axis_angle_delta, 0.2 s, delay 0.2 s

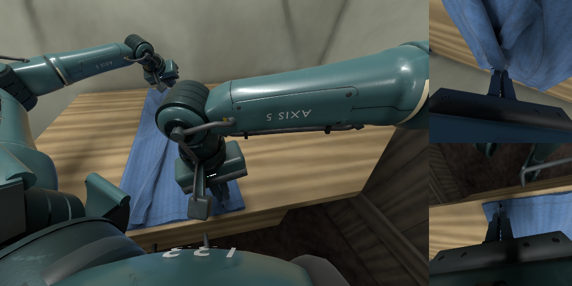R 266 118 822, 16 -18 -97, -64 73 -24, 4. L 575 502 861, 64 9 -76, -43 86 -26, 4. Base. Head 30 42. Camera 102 42 1129, 64 37 -67, 50 -87 0

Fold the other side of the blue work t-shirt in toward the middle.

right position: -0.8 1.0 -1.6; rotation: -0.84 -0.54 -0.01 2.0; gripper: 0.0
left position: -2.2 2.6 -3.3; rotation: -0.91 -0.11 0.40 1.7; gripper: 0.5
base: 0.0 0.0 0.0
head: -0.2 0.0
